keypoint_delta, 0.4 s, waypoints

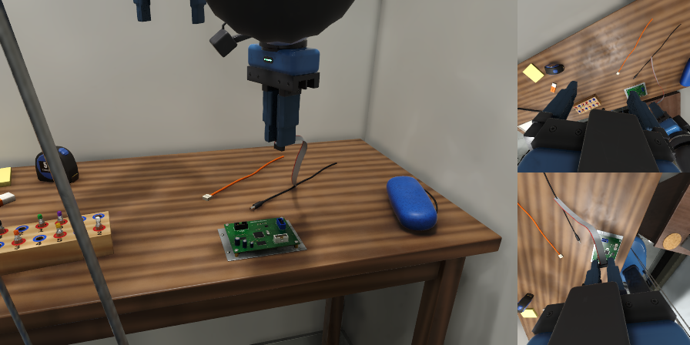R 33 197 574, 0 100 -1, 63 0 -78, 16. L -150 49 763, 0 100 0, 95 0 -33, 94. Camera 360, 0 41 91, 100 -1 0

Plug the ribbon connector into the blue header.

R518568501516500493484500511 L500500500
